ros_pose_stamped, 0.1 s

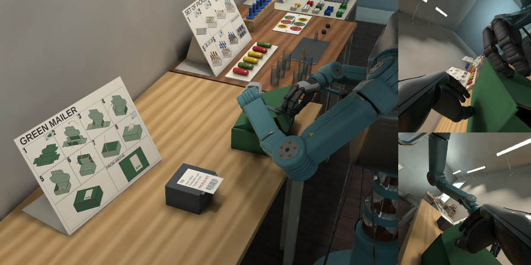R 350 30 984, 28 65 -71, 28 65 71, 15, tips 15 32 124, 21 62 126, 4 62 125. L 475 36 980, 18 -44 -88, -32 82 -47, 20, tips 15 -30 124, 21 -65 126, 4 -65 126. Base. Camera -57 1515 1912, 37 -75 -55, -90 -44 0
right_pose: {position: {x: 0.3496, y: 0.0299, z: 0.9838}, orientation: {x: 0.188, y: 0.904, z: 0.376, w: 0.076}}
right_gripper: {position: 0.0153}
right_thumb: {thumb_x: 0.0153, thumb_y: 0.0317, thumb_z: 0.1242}
right_index: {index_x: 0.0210, index_y: 0.0622, index_z: 0.1256}
right_middle: {middle_x: 0.0040, middle_y: 0.0618, middle_z: 0.1249}
left_pose: {position: {x: 0.4747, y: 0.0362, z: 0.9799}, orientation: {x: -0.181, y: 0.953, z: -0.237, w: 0.048}}
left_gripper: {position: 0.0201}
left_thumb: {thumb_x: 0.0148, thumb_y: -0.0296, thumb_z: 0.1243}
left_index: {index_x: 0.0211, index_y: -0.0648, index_z: 0.1256}
left_middle: {middle_x: 0.0040, middle_y: -0.0647, middle_z: 0.1257}
base: {forward: 0.0000, left: 0.0000, turn_left: 0.000}

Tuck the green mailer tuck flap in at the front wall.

right_pose: {position: {x: 0.3568, y: 0.0312, z: 0.9938}, orientation: {x: 0.188, y: 0.904, z: 0.376, w: 0.077}}
right_gripper: {position: 0.0166}
right_thumb: {thumb_x: 0.0152, thumb_y: 0.0318, thumb_z: 0.1242}
right_index: {index_x: 0.0210, index_y: 0.0616, index_z: 0.1256}
right_middle: {middle_x: 0.0032, middle_y: 0.0642, middle_z: 0.1258}
left_pose: {position: {x: 0.4764, y: 0.0371, z: 0.9809}, orientation: {x: -0.181, y: 0.953, z: -0.237, w: 0.046}}
left_gripper: {position: 0.0247}
left_thumb: {thumb_x: 0.0160, thumb_y: -0.0247, thumb_z: 0.1253}
left_index: {index_x: 0.0211, index_y: -0.0652, index_z: 0.1257}
left_middle: {middle_x: 0.0040, middle_y: -0.0649, middle_z: 0.1257}
